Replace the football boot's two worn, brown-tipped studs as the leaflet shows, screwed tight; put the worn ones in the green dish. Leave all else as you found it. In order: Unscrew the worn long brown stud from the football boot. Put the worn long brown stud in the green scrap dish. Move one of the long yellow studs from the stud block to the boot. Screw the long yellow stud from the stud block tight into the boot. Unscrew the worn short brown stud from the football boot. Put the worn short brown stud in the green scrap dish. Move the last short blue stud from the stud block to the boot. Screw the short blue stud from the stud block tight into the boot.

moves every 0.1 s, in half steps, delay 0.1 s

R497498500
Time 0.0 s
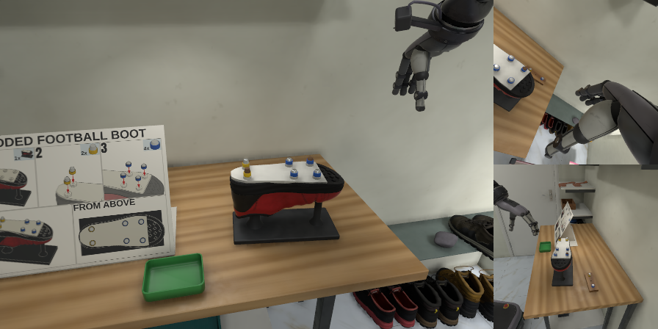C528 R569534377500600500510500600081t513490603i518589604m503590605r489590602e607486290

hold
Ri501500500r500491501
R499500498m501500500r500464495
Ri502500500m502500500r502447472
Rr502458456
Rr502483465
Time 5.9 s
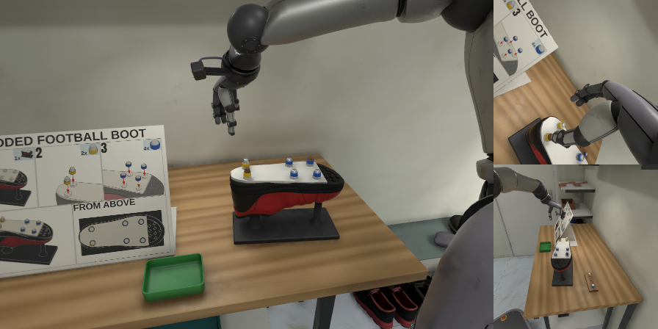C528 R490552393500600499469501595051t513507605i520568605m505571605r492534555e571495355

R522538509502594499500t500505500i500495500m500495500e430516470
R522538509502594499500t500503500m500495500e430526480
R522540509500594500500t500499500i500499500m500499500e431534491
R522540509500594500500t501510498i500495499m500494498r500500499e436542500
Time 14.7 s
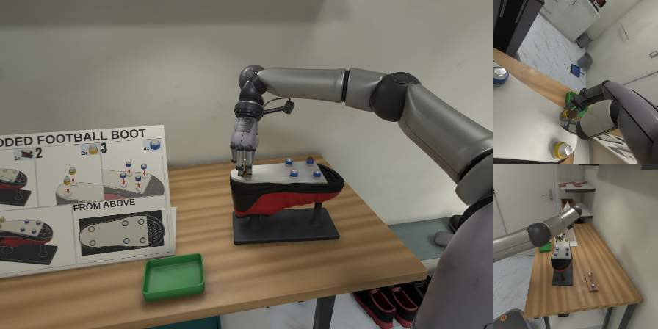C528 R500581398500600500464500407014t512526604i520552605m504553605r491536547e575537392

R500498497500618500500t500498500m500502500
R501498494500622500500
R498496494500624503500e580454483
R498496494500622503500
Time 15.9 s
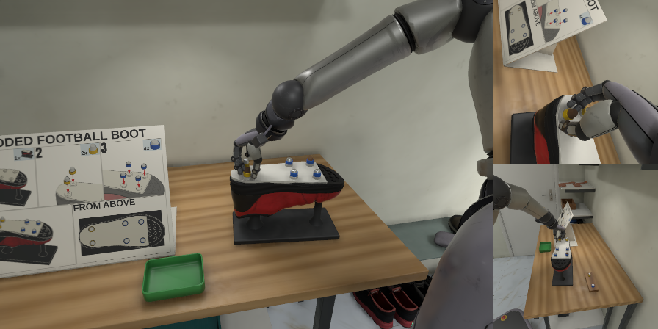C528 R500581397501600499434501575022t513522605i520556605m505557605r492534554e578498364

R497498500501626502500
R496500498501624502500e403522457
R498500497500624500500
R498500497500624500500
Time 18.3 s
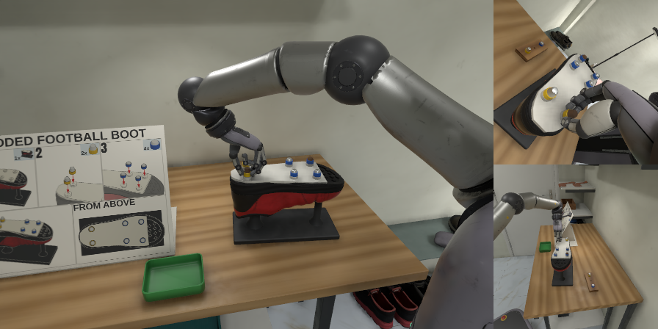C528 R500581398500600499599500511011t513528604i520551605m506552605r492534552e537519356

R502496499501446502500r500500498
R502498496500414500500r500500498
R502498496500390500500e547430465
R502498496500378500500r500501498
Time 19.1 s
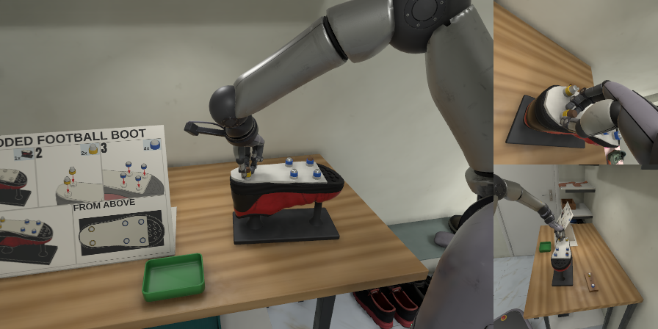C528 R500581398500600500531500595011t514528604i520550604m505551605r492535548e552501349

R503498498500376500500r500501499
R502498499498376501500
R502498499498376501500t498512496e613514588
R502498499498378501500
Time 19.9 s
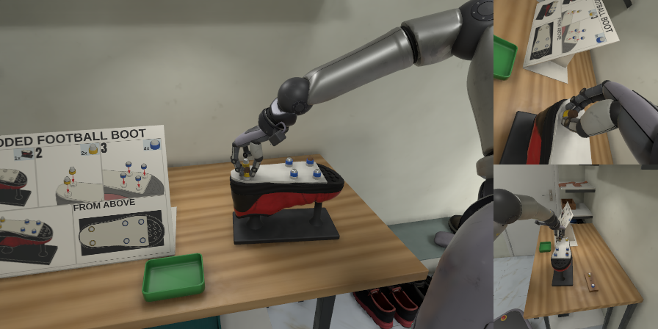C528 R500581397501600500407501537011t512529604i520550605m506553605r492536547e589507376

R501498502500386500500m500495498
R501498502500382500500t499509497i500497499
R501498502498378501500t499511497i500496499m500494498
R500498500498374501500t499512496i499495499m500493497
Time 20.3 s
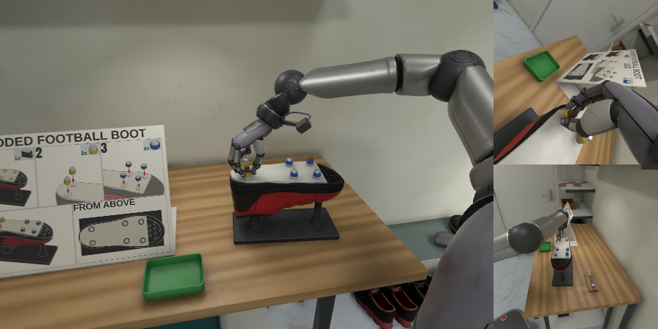C528 R500581398501600500405501468011t513529604i520551605m505553605r492536547e594528389

R500498500498372501500
R499498498498372501500t498510496i499494498e390536497
R499498498500378500500
R498498497500412500500
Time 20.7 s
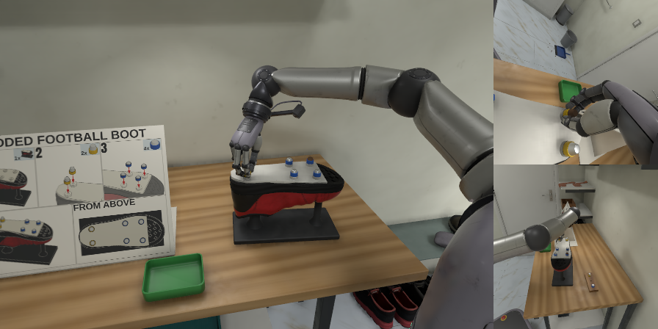C528 R501581398500600500454500411010t513530604i520551605m505553605r492536547e579536392

R499498496500454500500
hold
hold
Rt499506498i499498500m500494498
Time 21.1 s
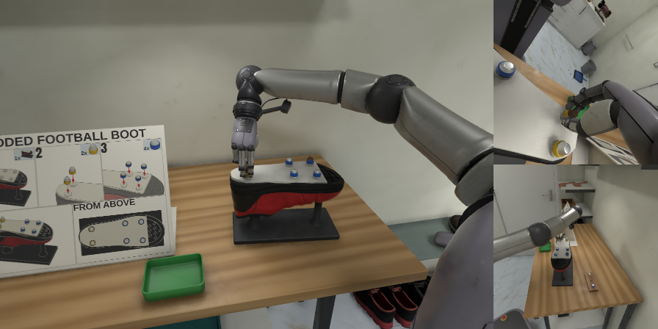C528 R500581398499600499482499402010t512529604i520550605m505553605r492536547e568538390

Rt499505498m500495498
R500498497502502499500t500502499i500499499m500498499
R500498497502508499500t501500500i500500499m500501500
R500498497502524499500t500499500i500502500m500502500
R500498497500542500500t500498500i500503500m500503500
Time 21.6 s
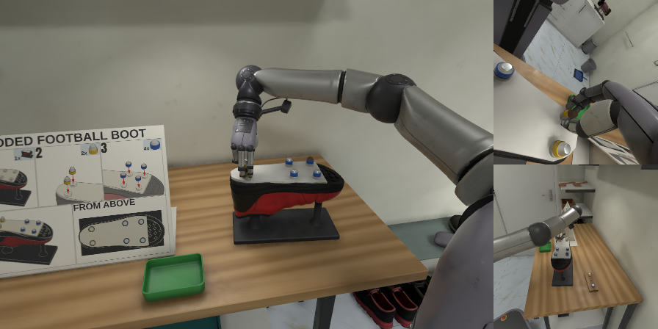C528 R500581398500600500479500402013t513527604i520551604m505554605r492536547e568538390

R500498497500572500500t500497500i500503500m500503500
R500498497500598500500t500498500
R501498494500616500500m500501500e606480506
R501496494500622500500
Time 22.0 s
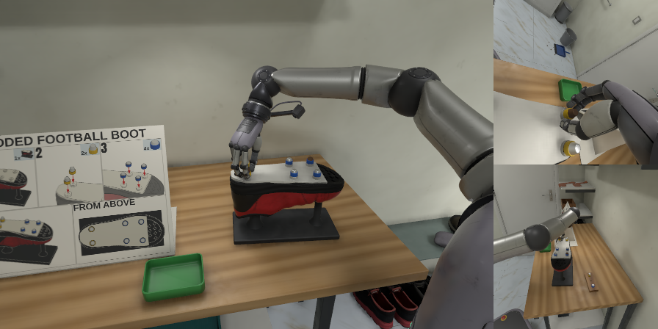C528 R500581398501600501437501422019t512525604i520555605m506557605r492536547e579535392

R498496494500624503500m500499500
R498496494500624503500t500499500r500500501
R497498492500620503500
R495498494500616503500t500499500r500499502
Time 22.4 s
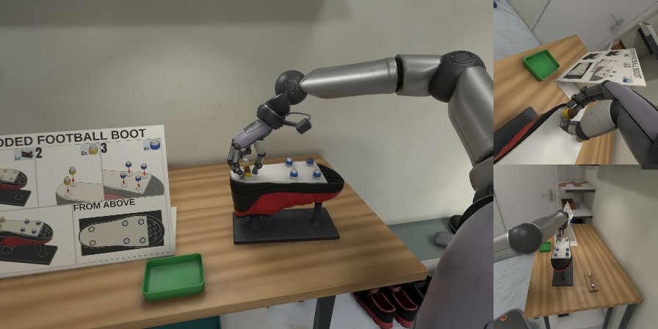C528 R501581398501600500401501487019t512524604i520555605m506556605r492536547e594528389

R496498495500614503500t500498500i500501500r500499504
R499496498500614503500i500501501r500498505
R500496500500616500500i500501501r500499505
R501496502500620500500r500499504
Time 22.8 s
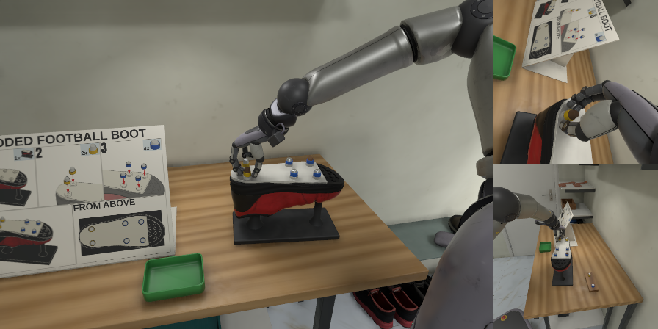C528 R500581397500600500416501554021t512523604i520556605m506556605r492534552e588506375

R498496501501624502500
R497498502501626502500e388484406
R496498501503626500500
R496500498500626500500e403526457
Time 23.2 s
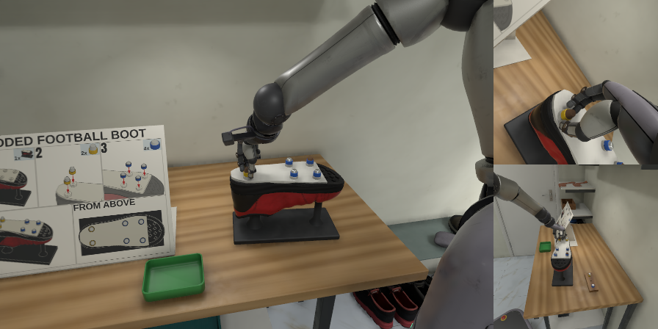C528 R500580398500600500476500597022t512522604i520556606m506556605r492534555e568495353

R496502495500624500500
R499502496500624500500e415550493
R499500496500622500500
R499500498499622498500
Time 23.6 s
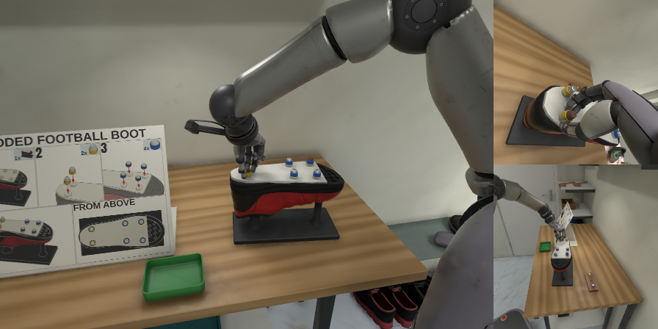C528 R500581398499600500551500586022t512522604i520556606m506556605r492534555e551501347

R499500498499622498500e438576534
R500500497499622498500
R502500499500600497500
R502498499502560499500
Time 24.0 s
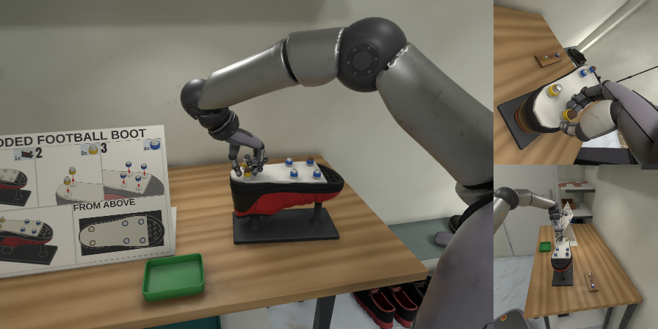C528 R500581398500600500596501527022t512522604i520556606m506556605r492534555e539514352

hold
hold
hold
hold
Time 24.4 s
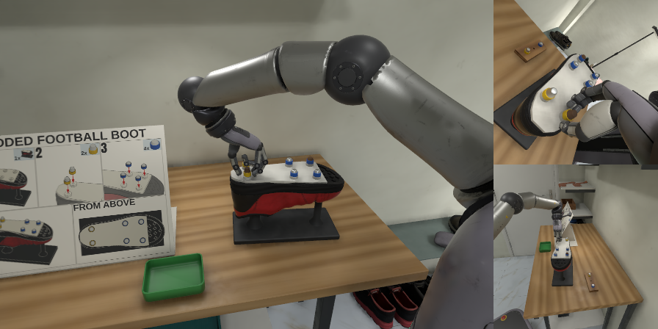C528 R500581398500600500599500510022t512522604i520556606m506556605r492534555e537519355

Rt500504501i500494500m500495500
hold
Rt500505500i500494500m500495500
Rt500502500i499498500m500499500
Rt501506498i499497499m500497499
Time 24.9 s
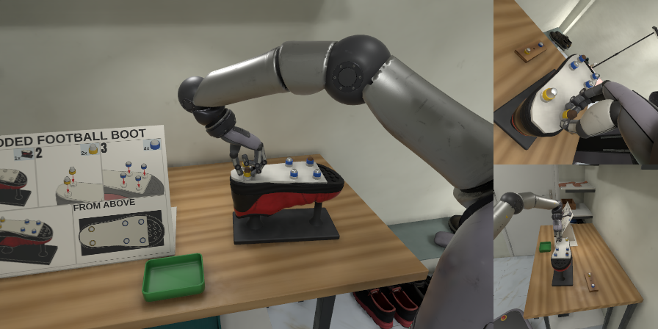C528 R500581398500600500599500510013t512526605i520551606m506552606r492534555e537519355

Rt501511497i499495498m499495498r500500498
Rt502514495i499493497m499493497
Rr500500497
R500498497500490500500t501514496i499493498m500492497
R500498497500474500500r500500498
R500498497500446500500r500500498
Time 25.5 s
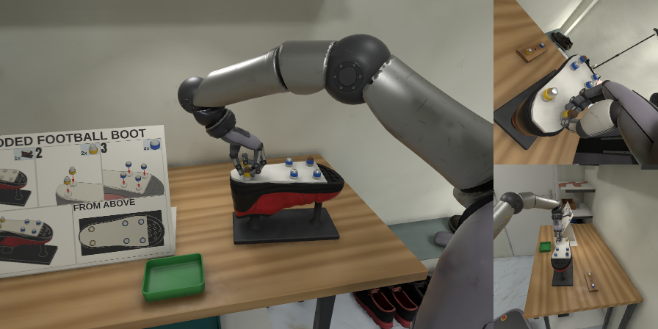C528 R500581398500600500599500514010t513528604i520549605m505551605r492534552e537519355

R500498497500414500500r500500498e532442469
R502498496500390500500
R502498496500378500500r500501498
R502498496500374500500e572432479
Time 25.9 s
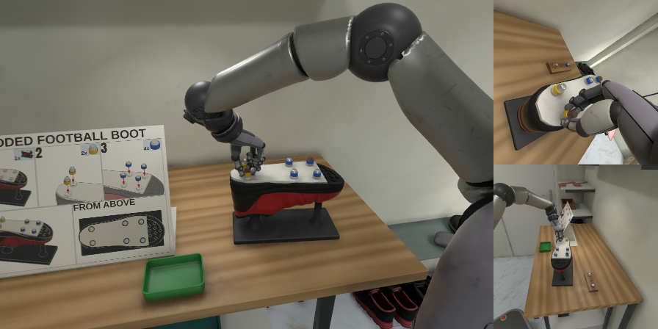C528 R500581398500600500578500562010t513528605i520549605m505551605r492534550e542510350

R503498498500374500500
R502498499500374500500
R503498498500376500500t499514495r500501499e591460525
R503498498500376500500
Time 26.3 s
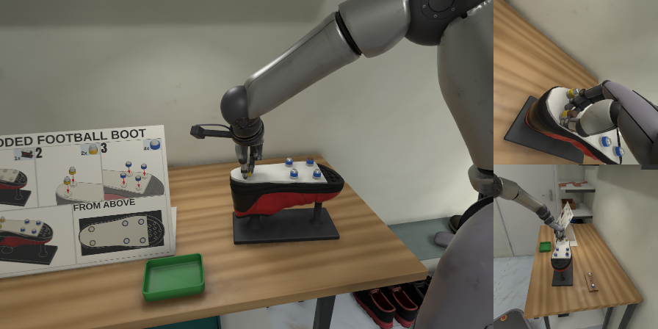C528 R500581398500600500502500600010t514528605i521549605m505551605r492535548e559497348

R503498498500374500500
R503498498498376501500e612512591
R503498498498378501500
R502500499498382501500
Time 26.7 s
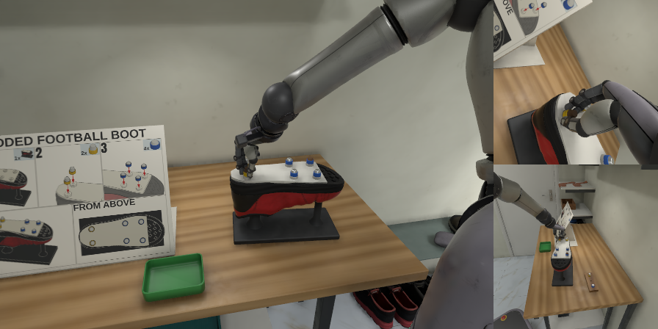C528 R500581397501600500439501579010t513529604i521549606m505552606r492535547e572495357

R502500499500386500500e613618643
R503498500500390500500
R502498503501390502500
R502498503501386502500
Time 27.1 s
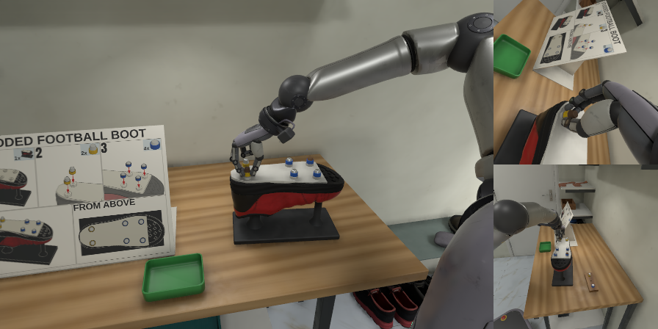C528 R500581397501600500401501512010t512528604i520548605m505552606r492535547e594518384

R502498503498382501500
R502500503498378501500
R501500502498374501500
R500498500498374501500
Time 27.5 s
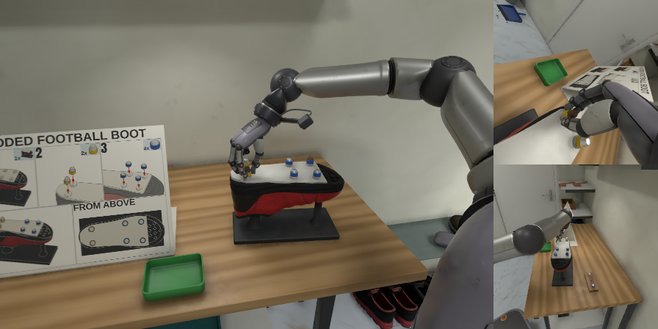C528 R500581398501600500413501451010t513529604i521549605m505552606r492535547e591530391

R500498500500372500500e386536497
R500500500500378500500
R499498498500412500500
R499498498499454498500t500512496i498493497m500491495r500501499
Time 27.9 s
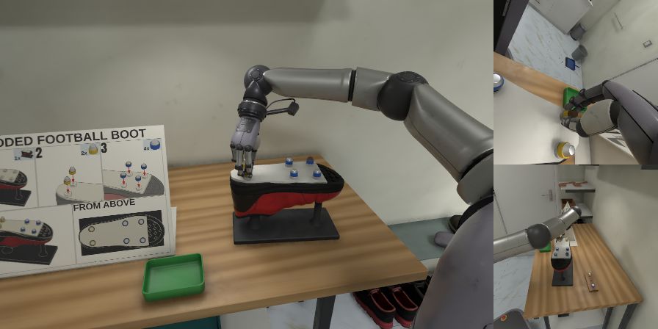C528 R500581398499600500471500404010t512529604i521549605m505552606r492535547e574537391

hold
hold
R500498497
Rt500510497i499494498m500493497
R500498497502504499500t500504499i499498499m500497499
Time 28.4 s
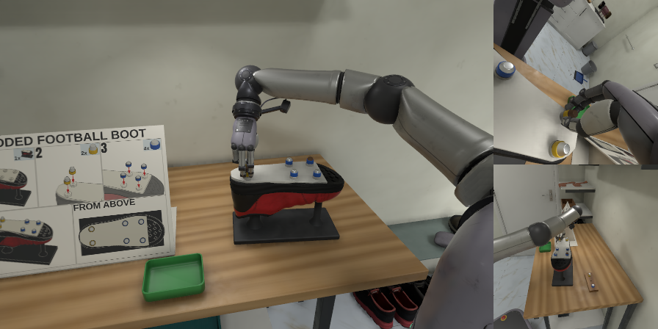C528 R500581398500600499483499402010t512529604i520549605m505552605r492536546e567538390

R500498497502510499500t500499500i500501500m500501500
R500498497502524499500t500498500i500502500m500502500
R500498497500542500500t500497500i500503500m500503500
R500498497501572502500t500496500i500504500m500504500
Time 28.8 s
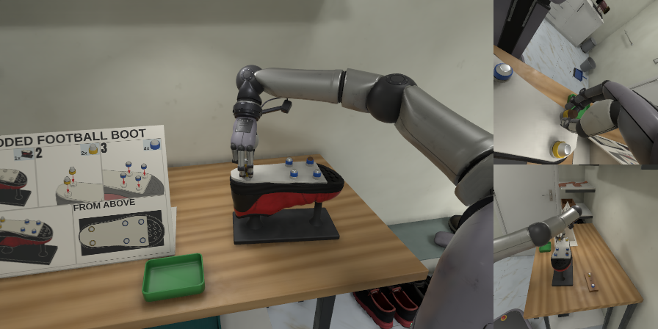C528 R500581398500600500477500403013t512527604i521551605m506554605r492536546e569538390

R500498497501598502500i500504500
R500498497500616500500m500501500e606476506
R501498494498622501500i500502500r500500501
R498498494500624503500r500499504
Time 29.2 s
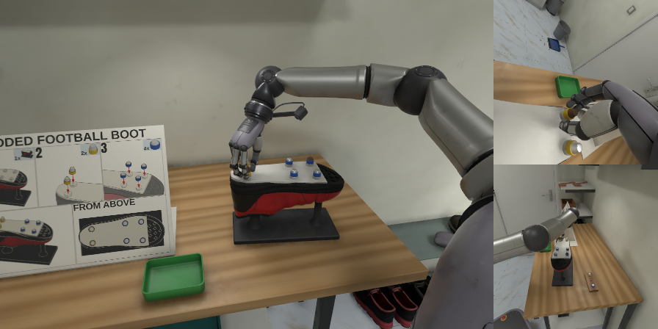C528 R501581398501600501430501428021t512523604i521555605m506557605r492536546e584534392

R498496494500624503500t500499500i499501500r500497505
R497496492500620503500r500498506
R497496492498616501500
R496498495498614501500r500500503
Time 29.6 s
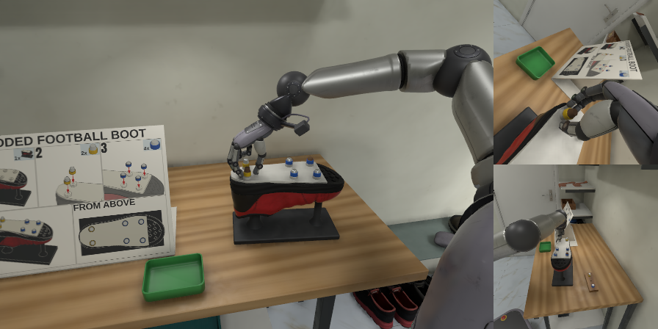C528 R500581397501600500400501505022t512522604i520556605m506557605r492534553e594517384

R499498498500614500500r500500502
R500496500501616502500e392386358
R501496502501620502500
R498496501501624502500
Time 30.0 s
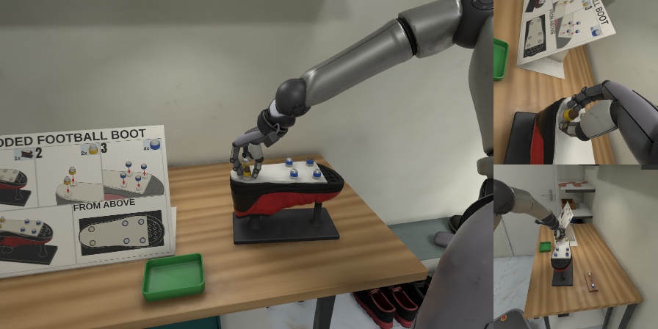C528 R500581397501600499421501561022t512522604i520556605m506557605r492534555e582500367

R498498501501626502500e390488405
R496498501503626500500
R496500498502624499500
R498500497500624500500e411542477
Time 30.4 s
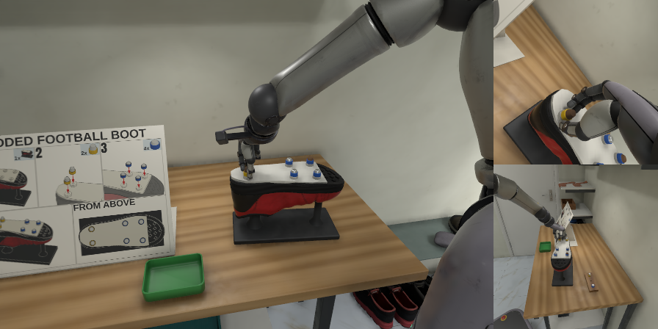C528 R500580398500600500495500600022t512522604i520556605m506557605r492534555e558497347

R498500497500624500500
R499502498500624500500
R499502498499622498500e433568530
R500500497499622498500
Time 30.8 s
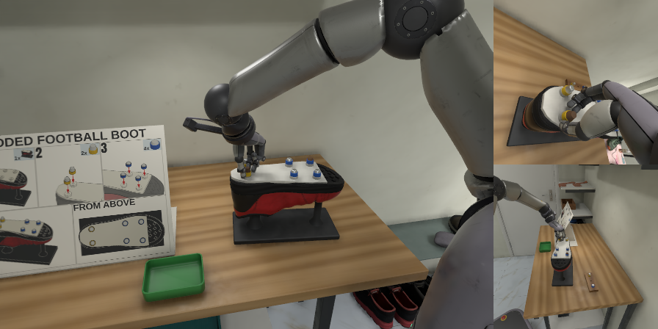C528 R500580398499600500559500581022t512522604i520556605m506557605r492534555e547504346

R502500499499622498500
R502500499502600499500
R500498497502558499500
R503498498500524500500
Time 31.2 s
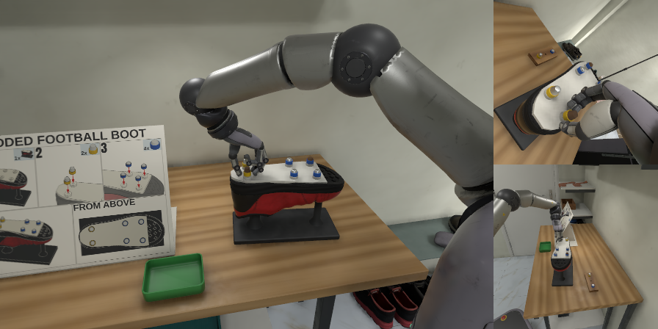C528 R500581398500600500598500521022t512522604i520556605m506557605r492534555e537517353

hold
R502498499500500500500
hold
hold
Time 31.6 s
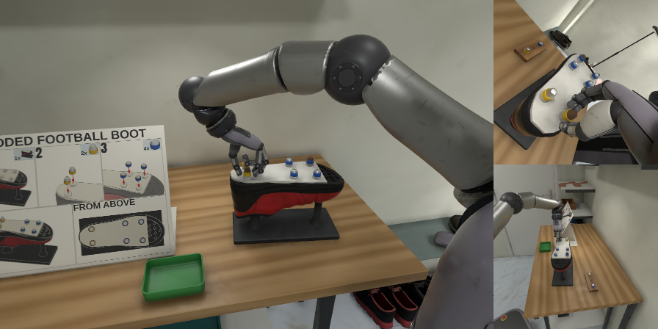C528 R500581398500600500599500510022t512522604i520556605m506557605r492534555e537519355

Rt501505500i500496500m500495500
hold
Rt500505500i500495500m500495500
Rt500504500i500495500m500495500
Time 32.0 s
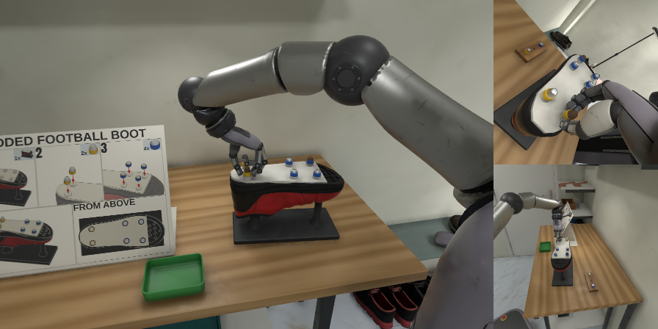C528 R500581398500600500599500511015t513526605i520553605m506553605r492534555e537519355

Rt500503499i500499500m500498499
Rt501507498i500498499m499496498r500500499
R500498497t501512496i499497498m499495497r500500497
Rt501512496i499496498m500494497
R500498497500492500500t501513496i499495499m500493497r500500498e507494502
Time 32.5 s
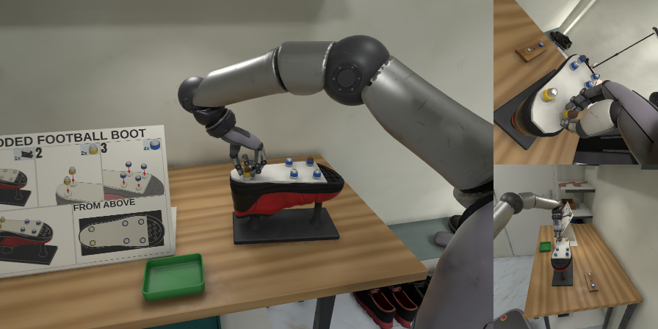C528 R500581398500600500599500511012t513527604i520551605m505552605r492534554e537519355

R500498497500474500500t501509497i500497499m500494498r500500498e511484494
R500496497500446500500r500500498
R500496497500414500500t500509497r500500498
R500496497500390500500r500500498e547428463
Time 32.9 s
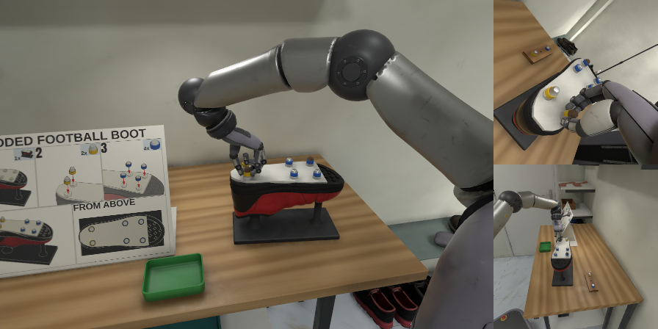C528 R500581398500600500597500525011t514528604i520550605m505552605r492534551e538516354

R503496498500378500500
R503498498500374500500t499511496i499496499m500493497r500501498
R503498498500374500500t499513496e580438490
R502496496500374500500t499514495i499496499
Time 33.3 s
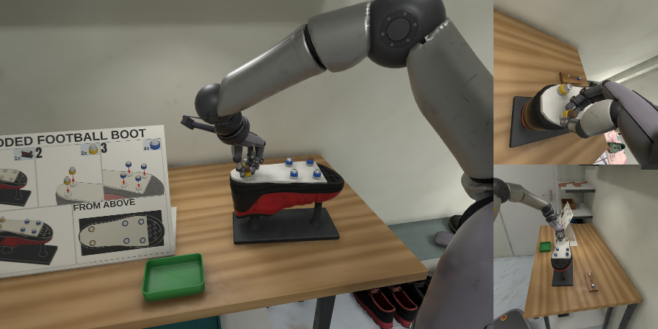C528 R500581398500600500557500582011t514527604i520550604m505551605r492534549e547504347

R503496498500376500500r500501499
R503496498498376501500e597470543
R503498498498376501500
R503498498498376501500e613510595
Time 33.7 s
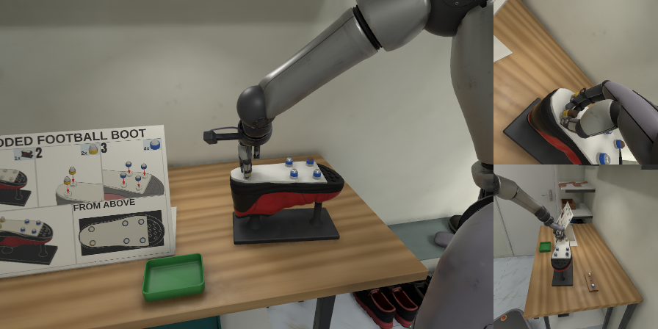C528 R500581397501600500483500599010t514528604i520550605m506551605r492536547e563496350

R502498499500378503500
R502498499500382503500
R502498499500386503500t499512496i499495498m499491496e616620643
R501498502500390500500
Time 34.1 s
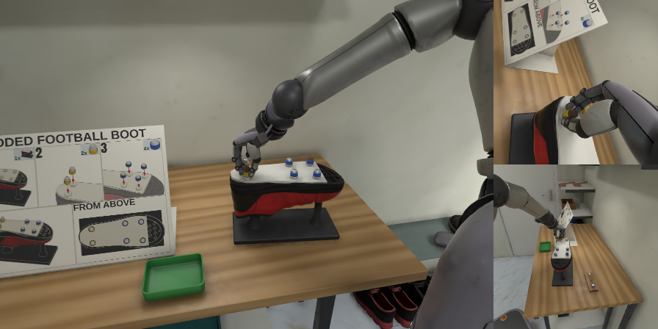C528 R500581397500600500415501552010t513529604i520550605m506552605r492536547e588506375

R502498503500390500500
R502498503501386502500
R502498503501382502500
R501498502500378500500
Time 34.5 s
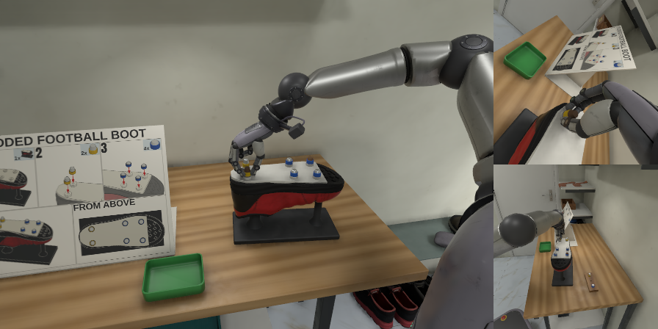C528 R500581397501600500400501495010t513528604i520550604m505551605r492536547e595523387

R501498502500374500500
R500498500498372501500e401546511
R500498500498372501500
R499498498499378498500
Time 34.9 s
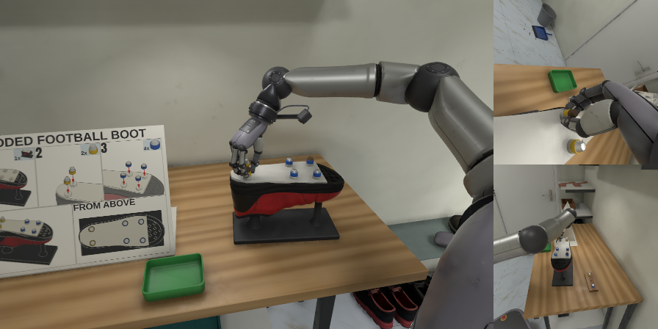C528 R501581398500600501431501428010t514529604i520551605m505552605r492536547e584534392

R499498498499412498500
R499498496499454498500t498511496i499494498
hold
R500498497502496499500t497509497i499495499m500492497
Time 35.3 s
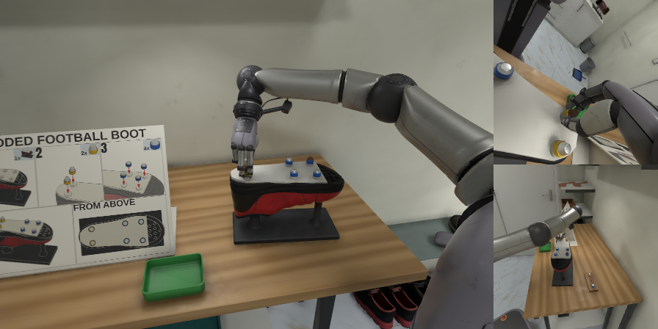C528 R500581398499600499481499402010t513529604i520551605m505552605r492536547e568538390

Rt498507498i499497499m500493497
hold
Rt499506498i500497499m500494498
R499498498502504499500t499503499i500499500m500498499
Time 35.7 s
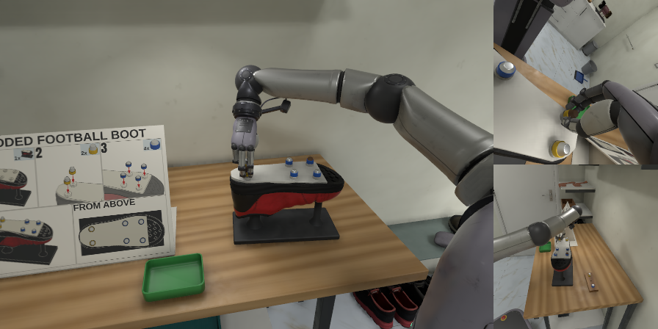C528 R500581398500600499483499402011t512528604i520551605m505552605r492536547e567538390

R500498497502510499500t500499500i500501500m500501500
R500498497500524500500t500498500i500502500m500502500
R500498497500542500500t500497500i500503500m500503500
R500498497500572500500t500497500i500503500m500503500
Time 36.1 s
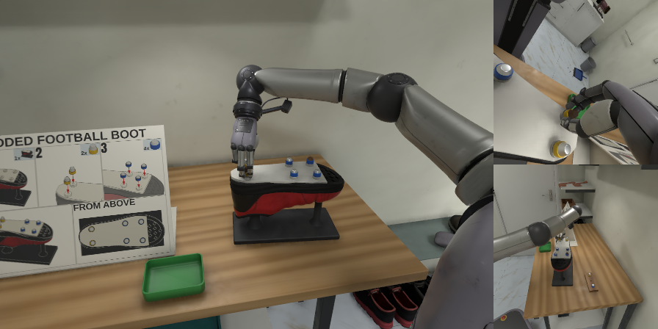C528 R500581398500600500476500403014t513527604i520552605m505554606r492536547e569537390

R500498497500598500500e594484512
R501496494500616500500t500498500r500499502
R501496494501622502500i500501500
R500498493501624502500
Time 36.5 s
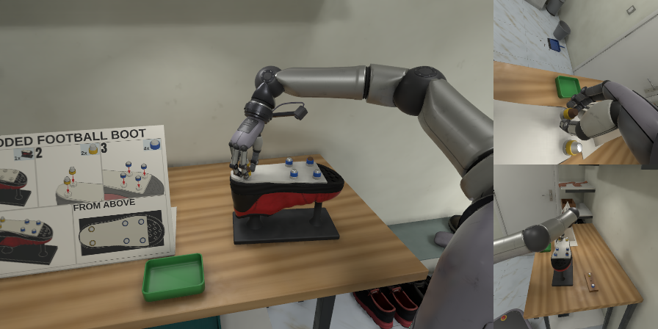C528 R500581398501600500430501428020t512524604i520555605m505557606r492535548e584534392

R498498494500624503500r500500501e559438472
R495498494500620503500r500500501
R495498494500616503500t500499500r500499503e489384431
R496496495500614503500i500501500r500499504
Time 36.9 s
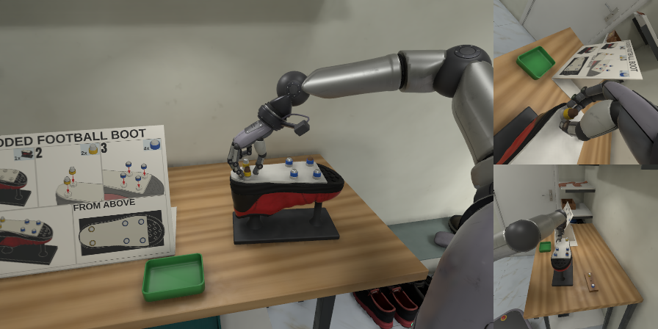C528 R500581398501600501400501496021t512523604i520556605m505557606r492535550e595523387

R499496498500614503500r500499504
R501496502500616503500r500500503
R501496502500620500500e381422359
R498496501500624500500r500500501
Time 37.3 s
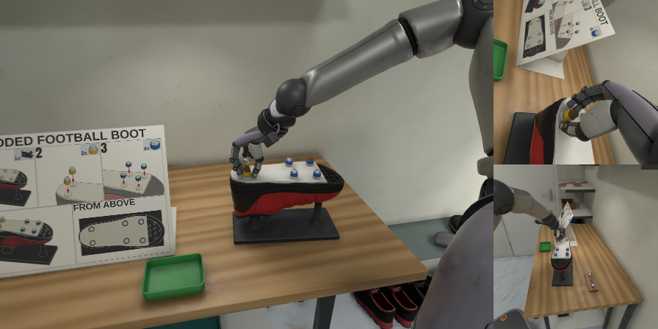C528 R500581397501600500421501561022t512523604i520556605m505557606r492534554e582500367

R497498500501626502500e390490405
R497500500503626500500
R497500500502624499500
R498500497500624500500e411540477
